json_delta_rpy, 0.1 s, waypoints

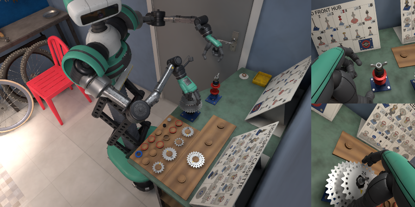R 445 -1 146, 1 0 -100, 83 -56 1, 95, tips 15 -8 124, 24 101 125, 6 104 125, -10 41 61, -21 40 55. L 525 213 251, -7 -42 -90, -98 19 -1, 40, tips 16 -9 117, 15 -85 118, 6 -43 75, -9 -40 66, -21 -39 60. Base. Camera 567 -792 995, -26 62 -74, 95 28 -10

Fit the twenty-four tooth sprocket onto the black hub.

{"right": {"position": {"x": 3.6, "y": 1.2, "z": -4.1}, "rotation": {"roll": 0.3, "pitch": -0.4, "yaw": 0.1}, "grip": 0.84, "thumb": {"thumb_x": 0.0, "thumb_y": 7.9, "thumb_z": 1.5}, "index": {"index_x": -0.1, "index_y": -3.1, "index_z": 0.7}, "middle": {"middle_x": 0.0, "middle_y": -3.0, "middle_z": 0.2}, "ring": {"ring_x": 0.0, "ring_y": 1.0, "ring_z": -2.0}, "little": {"little_x": 0.2, "little_y": 1.0, "little_z": -1.6}}, "left": {"position": {"x": -0.6, "y": 0.2, "z": 0.1}, "rotation": {"roll": 0.0, "pitch": 0.0, "yaw": -0.5}, "thumb": {"thumb_x": 0.0, "thumb_y": 0.1, "thumb_z": 0.0}, "index": {"index_x": 0.4, "index_y": 0.2, "index_z": -0.1}, "middle": {"middle_x": 0.0, "middle_y": -0.7, "middle_z": 0.6}, "ring": {"ring_x": 0.0, "ring_y": 0.0, "ring_z": -0.9}, "little": {"little_x": 0.2, "little_y": 0.1, "little_z": 0.0}}, "base": {"forward": 0.2, "left": 0.4, "turn_left": 0.0}}
